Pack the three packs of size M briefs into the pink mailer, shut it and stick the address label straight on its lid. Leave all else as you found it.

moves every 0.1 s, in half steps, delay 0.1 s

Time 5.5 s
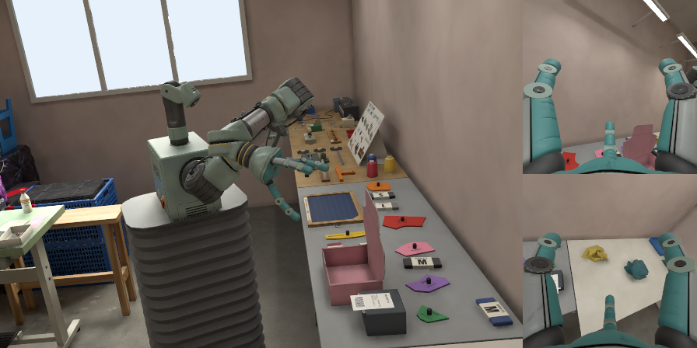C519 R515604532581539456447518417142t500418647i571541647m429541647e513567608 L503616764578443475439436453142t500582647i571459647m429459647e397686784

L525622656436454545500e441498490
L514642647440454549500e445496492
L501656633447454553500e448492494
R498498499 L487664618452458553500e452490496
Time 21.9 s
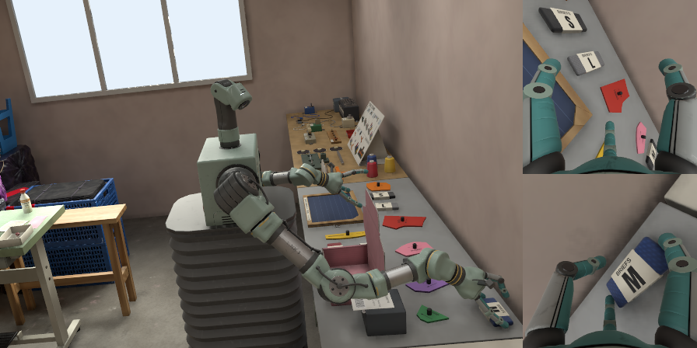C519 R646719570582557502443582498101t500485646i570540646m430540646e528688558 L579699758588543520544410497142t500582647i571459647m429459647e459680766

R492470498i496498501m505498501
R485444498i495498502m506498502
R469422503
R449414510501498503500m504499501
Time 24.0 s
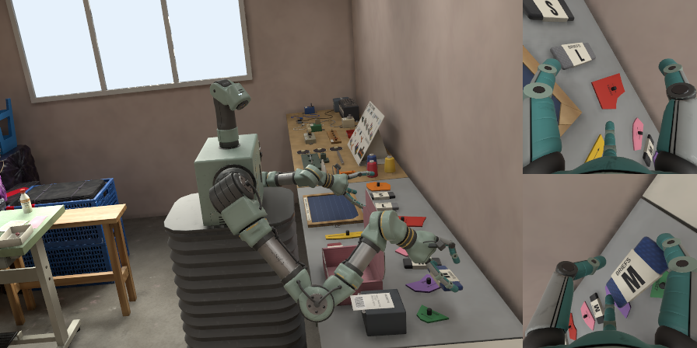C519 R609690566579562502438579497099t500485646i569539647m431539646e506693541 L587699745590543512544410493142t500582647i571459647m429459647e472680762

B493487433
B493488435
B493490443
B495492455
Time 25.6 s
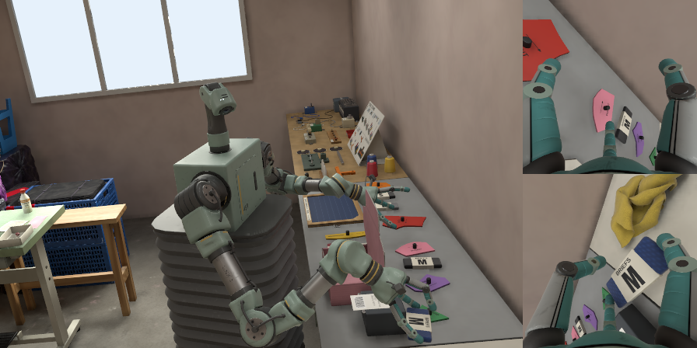C519 R579690523577562482440579513099t500485646i569539647m431539646e477693527 L606699700590543488540410482142t500582647i571459647m429459647e497680749

R466456568500492504500
R456444588501490507500e533498523
R444442600501486510500e540494527
R440448604501484514500e547490526
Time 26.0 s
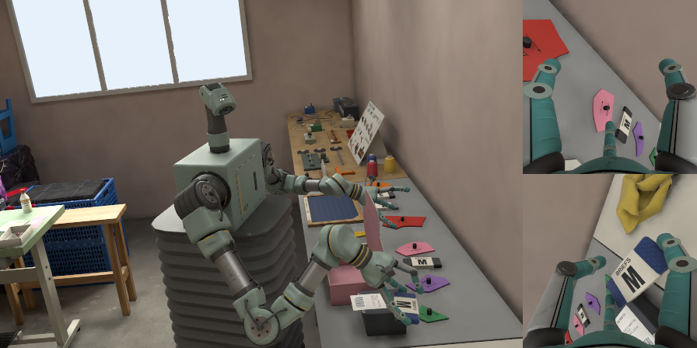C519 R572682537575565486436576510099t500485646i569539647m431539646e481693530 L606699700590543488540410482142t500582647i571459647m429459647e497680749

R438462607502482517500e546484521
R440478611502480517500e540468495
R446494617502478517500e534448464
R452508620502480517500e536428444
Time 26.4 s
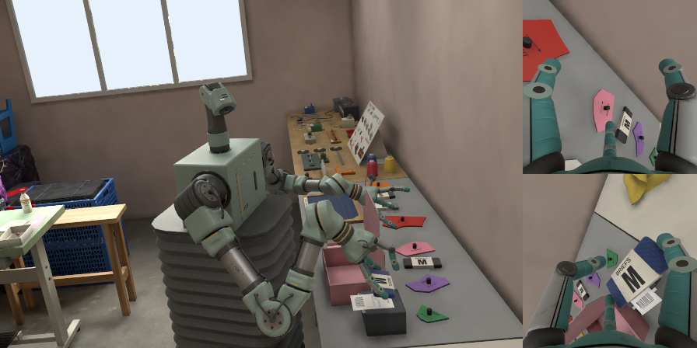C519 R563677557570571495429570503099t500485646i569539647m431539646e488689530 L606699701590543488540410482142t500582647i571459647m429459647e497680749

R456520620502482517500e543430460
R462526621502486513500e552440485
R469530625502490508500e557462520
R476528626e563472542
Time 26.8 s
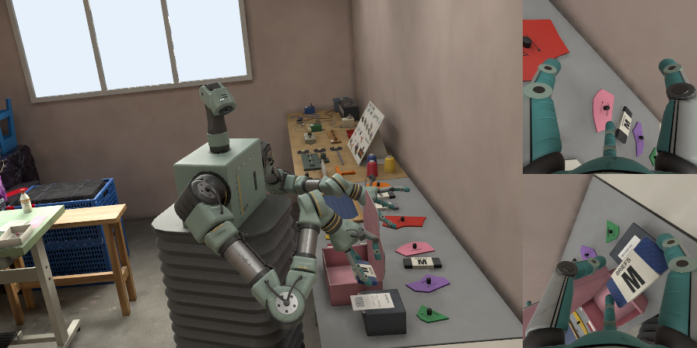C519 R556682579565576501424565497099t500485646i569539647m431539646e496678526 L606699700590543488540410482142t500582647i571459647m429459647e497680749

R482528627504498497500e565476557
R488528628502502492500e565482573
R492528629501504489500e566484587
R500524628501506487500e562490603
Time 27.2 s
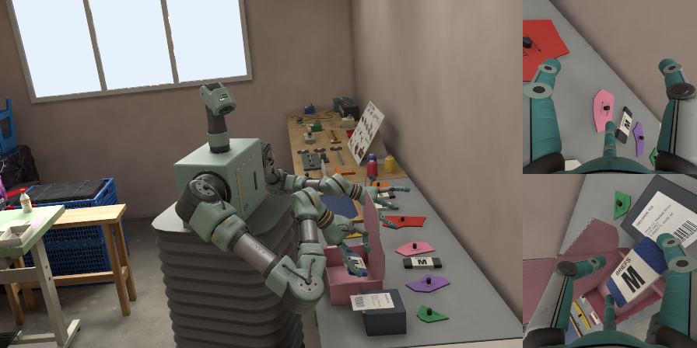C519 R554687601567574502426567498099t500485646i569539647m431539646e508675538 L606699701590543489540410482142t500582647i571459647m429459647e497680749

R507522627502506488500
R514518622501504489500
R515514605
R515508579
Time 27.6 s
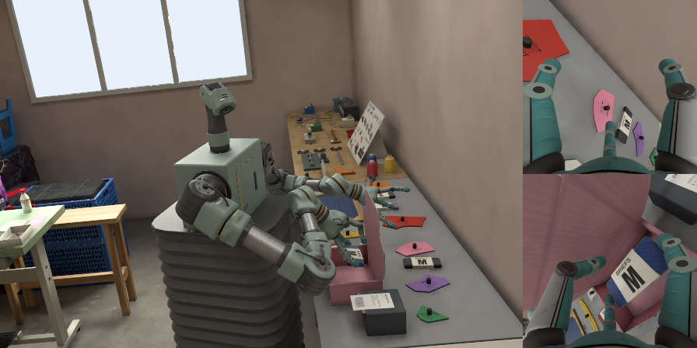C519 R557691623572570500430572500099t500485646i569539647m431539646e515675558 L606699701590543488540410482142t500582647i571459647m429459647e497680749

R509502549501498498500
R503500523
hold
hold
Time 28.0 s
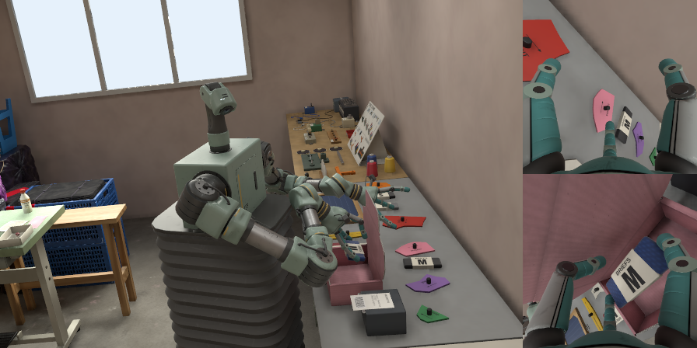C519 R559692629572569500431572500099t500485646i569539647m431539646e517675563 L606699700590543488540410482142t500582647i571459647m429459647e497680749

hold
R497496501
hold
R498500499
R497520498
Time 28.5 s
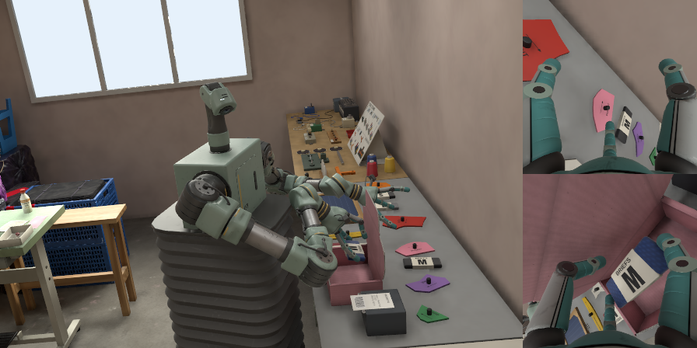C519 R559692630572569500431572500099t500485646i569539647m431539646e517675564 L606699701590543488540410482142t500582647i571459647m429459647e497680749

R496546495
R493574496
R496590495500502500500
R497590496
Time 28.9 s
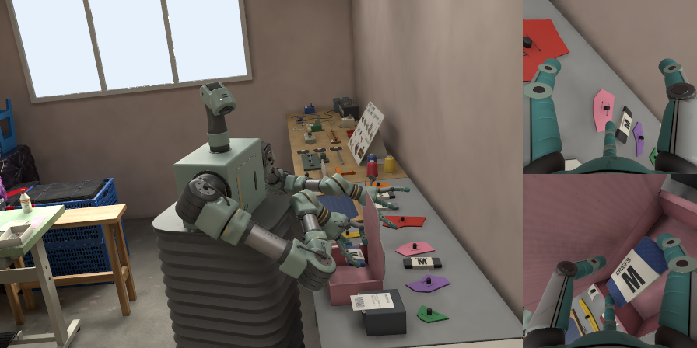C519 R558701629572569500431572500099t500485646i569539647m431539646e514678561 L606699701590543488540410482142t500582647i571459647m429459647e497680749

R499580497
R498566499
R499554497
R499534497
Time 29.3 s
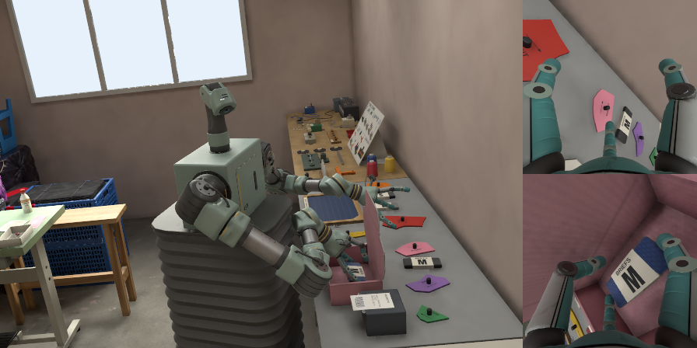C519 R559715629572569500431572500099t500485646i569539647m431539646e512681559 L606699701590543488540410482142t500582647i571459647m429459647e497680749

hold
hold
R498498499
hold
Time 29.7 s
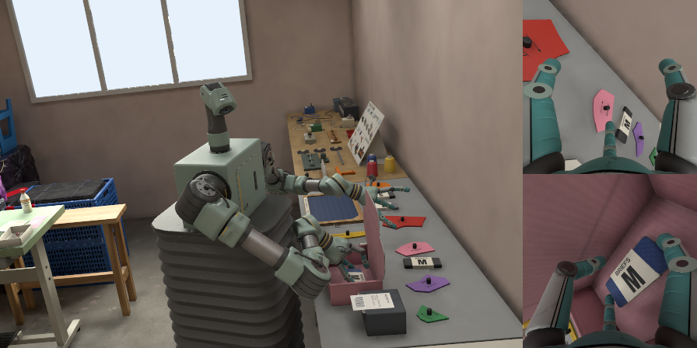C519 R559719629572569500431572500099t500485646i569539647m431539646e511681559 L606699701590543488540410482142t500582647i571459647m429459647e497680749

Ri505503498m495503498
Ri507504497m493504497
Ri507504496m493504496
Ri507504496m493504496
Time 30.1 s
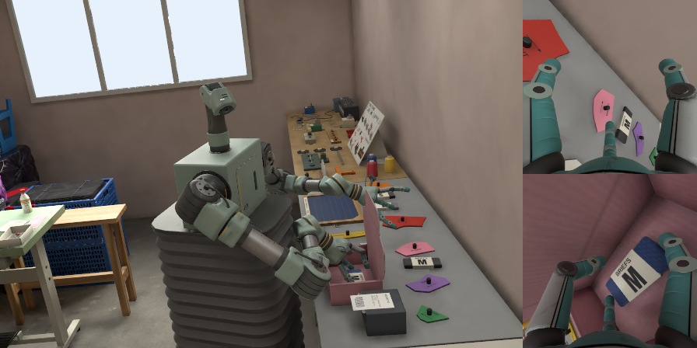C519 R559719629572569500431572500106t500485646i573542645m427542644e511681559 L606699701590543488540410482142t500582647i571459647m429459647e497680749

Ri505503497m496502498
Ri502502499m499501500
Ri501501500
Ri501501500m500500501
Rt500501500
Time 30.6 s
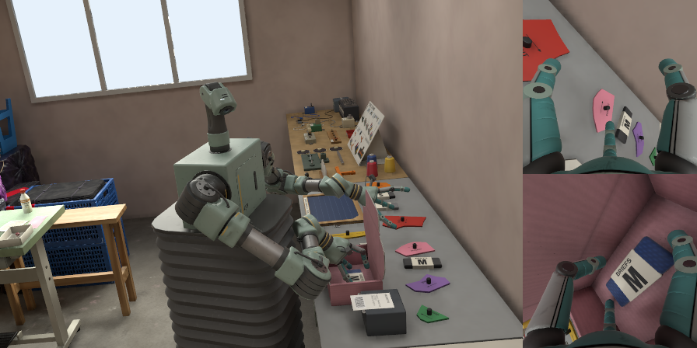C519 R559719629572569500431572500115t500485646i580546642m422545643e511681559 L606699701590543488540410482142t500582647i571459647m429459647e497680749

Rm499501500
Rt500501499m498501499
Rt500501499
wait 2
R496472500t500499501m499501500 L498496495483494506500
R493444501 L500494488463488514500
R491410500500498500500 L502494480438482521500
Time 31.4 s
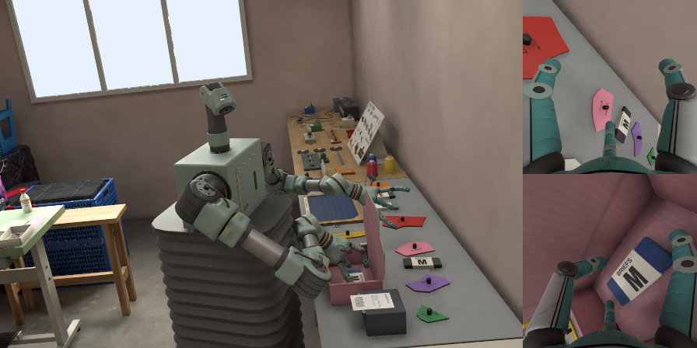C519 R559715629572569500431572500117t500486646i580546642m419547642e512681559 L606699700589544487544410491142t500582647i571459647m429459647e497681749

R489392496 L502494476422476525500e513524477
R483386481 L504494472414472532500e516528472
R475394463499498497500 L504494472412470535500
R472414432499496497500 L504494472412468538500
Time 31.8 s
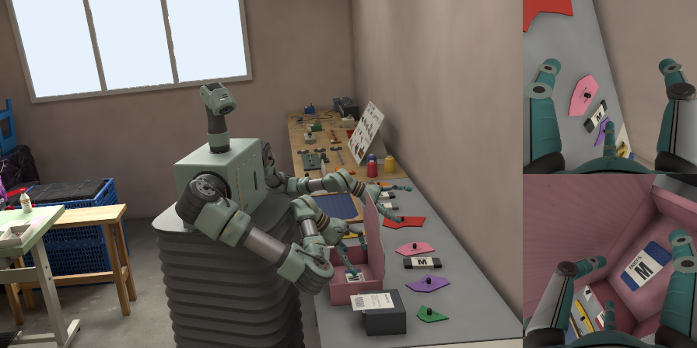C519 R556697626572569501431572499117t500485646i580546642m419547642e514678560 L607699695583551477556428541142t500582647i571459647m429459647e500685745

R472436402500494500500 L502494471414466539500e525520472
R475454381500494504500 L503494470417464543500e529520473
R482464373501492507500 L505494471417464546500e531516474
R487470371499492511500e450470372 L505494471420462549500e535508478
